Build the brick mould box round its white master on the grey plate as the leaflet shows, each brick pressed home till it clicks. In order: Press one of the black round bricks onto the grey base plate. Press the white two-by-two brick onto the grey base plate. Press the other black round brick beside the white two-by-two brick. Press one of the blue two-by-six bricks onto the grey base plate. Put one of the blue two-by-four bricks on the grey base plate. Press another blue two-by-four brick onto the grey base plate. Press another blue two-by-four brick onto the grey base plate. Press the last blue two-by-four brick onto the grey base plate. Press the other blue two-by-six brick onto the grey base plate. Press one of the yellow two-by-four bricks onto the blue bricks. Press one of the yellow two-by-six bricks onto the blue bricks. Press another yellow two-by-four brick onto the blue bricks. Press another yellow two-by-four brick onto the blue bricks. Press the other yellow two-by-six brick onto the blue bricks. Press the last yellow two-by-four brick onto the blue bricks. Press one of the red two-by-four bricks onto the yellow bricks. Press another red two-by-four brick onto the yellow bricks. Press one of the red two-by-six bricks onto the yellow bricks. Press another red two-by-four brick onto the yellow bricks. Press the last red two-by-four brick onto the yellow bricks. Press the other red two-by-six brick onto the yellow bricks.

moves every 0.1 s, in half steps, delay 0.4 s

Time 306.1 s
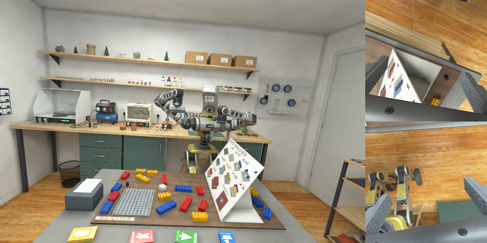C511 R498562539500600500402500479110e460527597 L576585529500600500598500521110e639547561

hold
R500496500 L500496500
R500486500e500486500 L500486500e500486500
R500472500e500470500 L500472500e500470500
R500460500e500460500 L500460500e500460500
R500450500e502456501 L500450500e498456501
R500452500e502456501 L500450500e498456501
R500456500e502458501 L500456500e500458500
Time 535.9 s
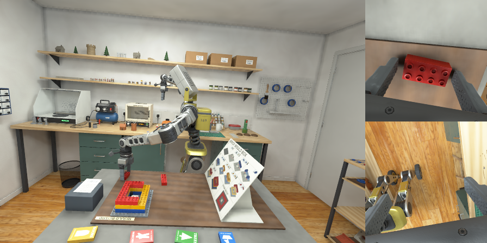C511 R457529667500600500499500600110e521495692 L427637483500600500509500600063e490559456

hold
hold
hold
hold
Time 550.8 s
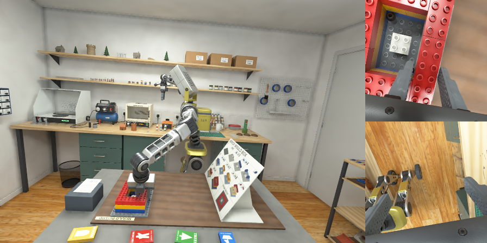C511 R457529667500600500499500600110e521495692 L469626421501594535600497505038e515545448

L500452500
L502464499
L499488502500500500476
L498502506499500502500
L499504512499500504500
L499502510499500504500
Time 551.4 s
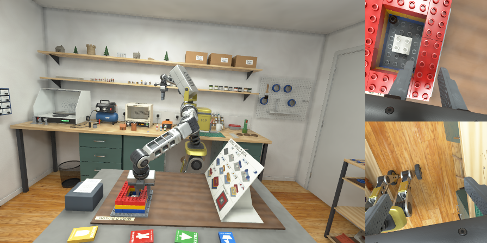C511 R457529667500600500499500600110e521495692 L469619420500594535600498505038e517543448

hold
L500504500
L500506500
L500510500
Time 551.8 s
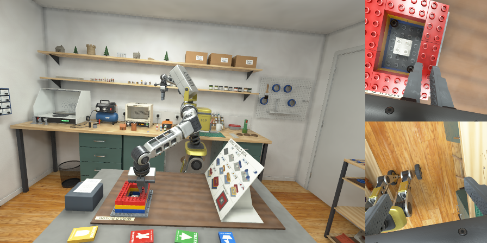C511 R457529667500600500499500600110e521495692 L468619422499594534600499505014e520541448

L500514500
L500516500
L500518500
L501522498500500500500
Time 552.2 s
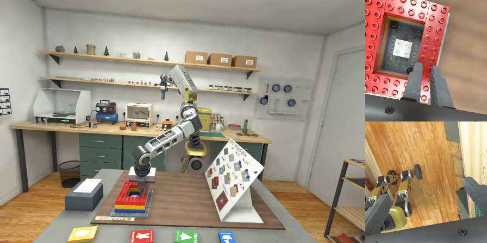C511 R457529667500600500499500600110e521495692 L468620422498594534600500505014e519542448

L501528498
L501530498
L500528500
L500514500
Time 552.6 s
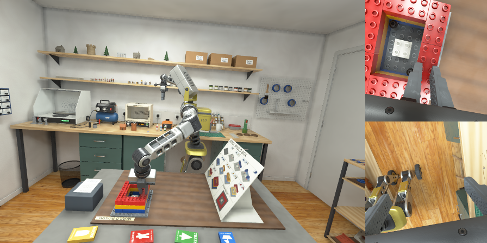C511 R457529668500600500499500600110e521495692 L468622422498594534600500505014e518542448

L500500500
L500486500
L500476500
L502482499
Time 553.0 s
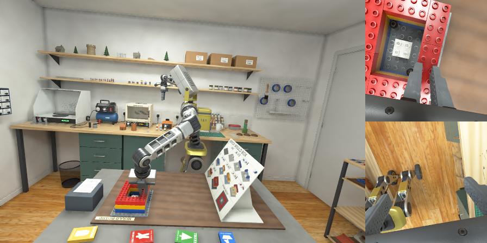C511 R457529668500600500499500600110e521496692 L468622422498594535600500506014e518543448

hold
hold
hold
L501480504496500501540
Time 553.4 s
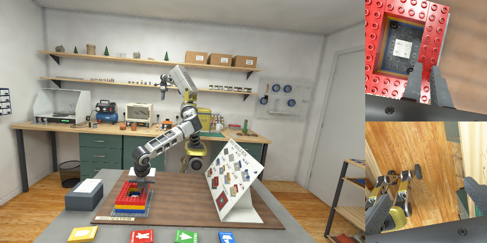C511 R457529667500600500499500600110e521495692 L468619422498594534600500505014e520541448

L503458509490500499540e539488501
L514436523484500499540e567480505
L524422540478500498537
L530414548471500498500
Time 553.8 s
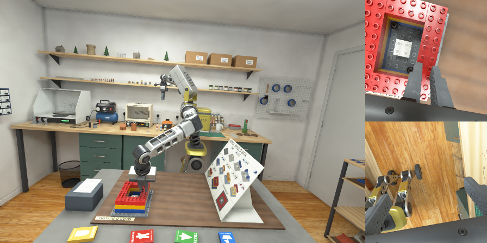C511 R457529667500600500499500600110e521495692 L468618422498594534600500505015e522540448

L529412550471500498500
L523424542475500499500
L518444532482500499500
L509468519490500499500
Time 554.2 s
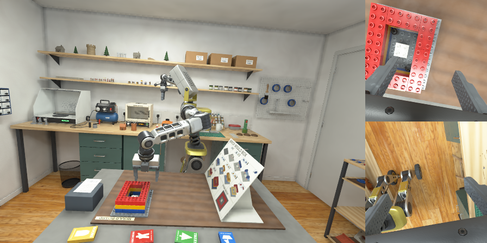C511 R457529667500600500499500600110e521495692 L472603429499598519600500505091e538534450

L503484509496500499500e508504502
L501494502
hold
L499500502500502500500
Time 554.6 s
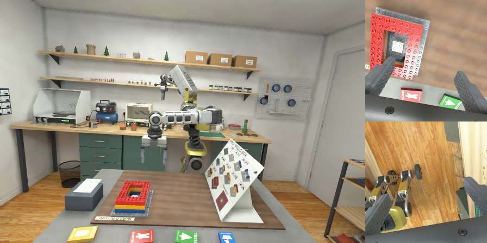C511 R457529667500600500499500600110e521495692 L477588437500600501600500506091e547530454

hold
L500500500500500500500
hold
hold
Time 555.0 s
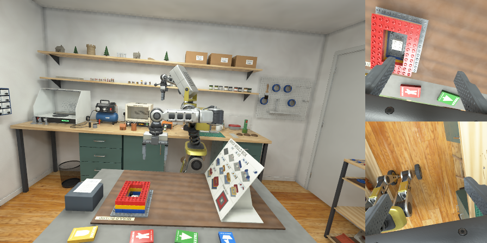C511 R457529667500600500499500600110e521495692 L477586438500600500600500506091e548531454

hold
hold
hold
hold
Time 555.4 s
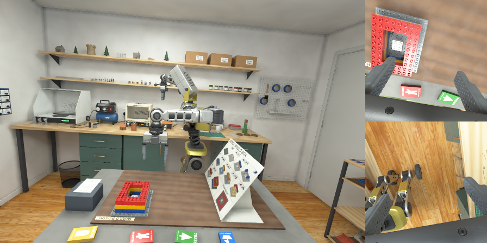C511 R457529667500600500499500600110e521495692 L477586438500600500600500505091e548531454

hold
hold
hold
hold
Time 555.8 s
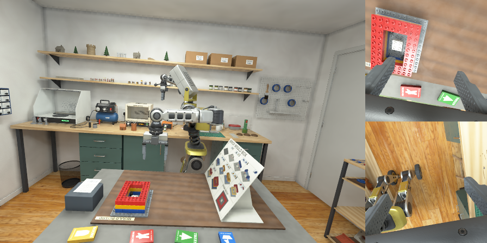C511 R457529667500600500499500600110e521495692 L477586438500600500600500505091e548531454

done
